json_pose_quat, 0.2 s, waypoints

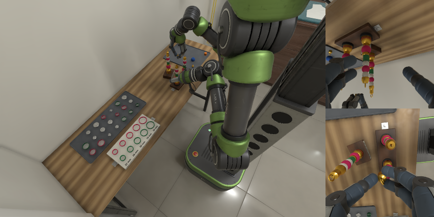R 451 -64 1027, 1 0 -100, -100 2 -1, 6, tips 0 -11 145, 12 11 147, -12 12 146. L 360 65 986, 62 -32 -72, 56 82 12, 71, tips 0 45 145, 12 -44 146, -12 -43 147. Base. Camera 29 603 1629, 38 -42 -82, -82 -57 -8
{"right": {"position": [0.451, -0.064, 1.027], "rotation": [0.004, -0.701, 0.713, -0.002], "gripper": 0.006, "thumb": [0.000, -0.011, 0.145], "index": [0.012, 0.011, 0.147], "middle": [-0.012, 0.012, 0.146]}, "left": {"position": [0.360, 0.065, 0.986], "rotation": [0.370, 0.297, 0.879, -0.055], "gripper": 0.071, "thumb": [0.000, 0.045, 0.145], "index": [0.012, -0.044, 0.146], "middle": [-0.012, -0.043, 0.147]}, "base": [0.000, 0.000, 0.000]}

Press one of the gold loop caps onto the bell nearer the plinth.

{"right": {"position": [0.431, -0.020, 1.034], "rotation": [0.003, -0.716, 0.698, -0.002], "gripper": 0.003, "index": [0.012, 0.010, 0.146], "middle": [-0.012, 0.010, 0.146]}, "left": {"position": [0.358, 0.046, 0.999], "rotation": [0.470, 0.264, 0.838, -0.080], "gripper": 0.072, "index": [0.012, -0.043, 0.146]}}
